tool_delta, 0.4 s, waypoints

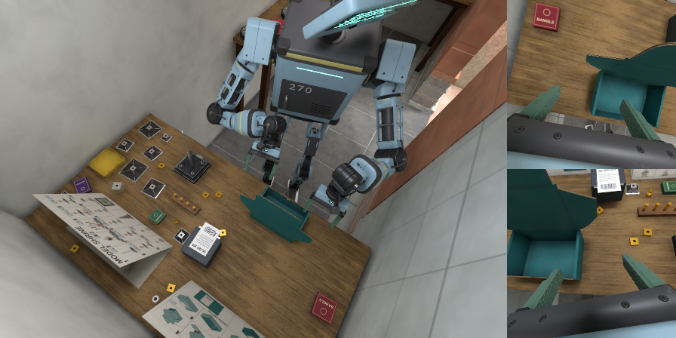R 75 943 535, -25 78 -57, -94 -5 34, 99. L 294 904 330, -21 93 -29, -84 -2 54, 99. Base. Camera 1116, 5 86 50, 100 -6 0

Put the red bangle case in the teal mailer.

R462534485529475456500 L552408503505509488500 B500500500
